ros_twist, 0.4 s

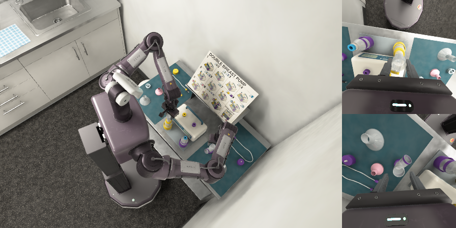R 547 -198 133, 0 1 -100, -79 62 1, 60. L 362 94 186, 0 0 -100, -31 95 -1, 38. Base. Camera -14 -451 1553, 26 36 -90, 89 -45 7

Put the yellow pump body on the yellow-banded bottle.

right_twist: {linear: {x: 0.000, y: 0.000, z: 0.000}, angular: {x: 0.00, y: 0.00, z: 0.00}}
right_gripper: {position: 0.060}
left_twist: {linear: {x: -0.001, y: 0.001, z: 0.003}, angular: {x: 0.00, y: 0.00, z: 0.00}}
left_gripper: {position: 0.053}
cmd_vel: {linear: {x: 0.000, y: 0.000}, angular: {z: 0.000}}
